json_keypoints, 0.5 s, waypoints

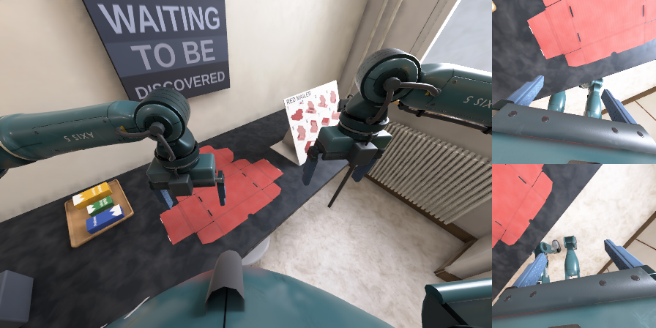R 351 -225 245, 0 0 -100, 0 -100 0, 110. L 341 88 204, 0 0 -100, 0 -100 0, 110. Base. Camera 112 -7 517, 74 -6 -67, -9 -100 0
{"right": {"points": [350.5, -224.5, 364.6, 350.5, -159.5, 244.6, 350.6, -289.5, 244.6]}, "left": {"points": [340.9, 88.1, 323.8, 340.9, 23.1, 203.8, 340.9, 153.1, 203.8]}, "base": [0.0, 0.0, 0.000]}

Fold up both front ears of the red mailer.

{"right": {"points": [410.9, -191.2, 288.7, 396.3, -125.3, 170.0, 424.2, -252.3, 167.4]}, "left": {"points": [359.8, 84.7, 203.3, 388.3, 21.0, 86.0, 335.4, 139.6, 80.8]}, "base": [0.2, 0.3, 0.000]}
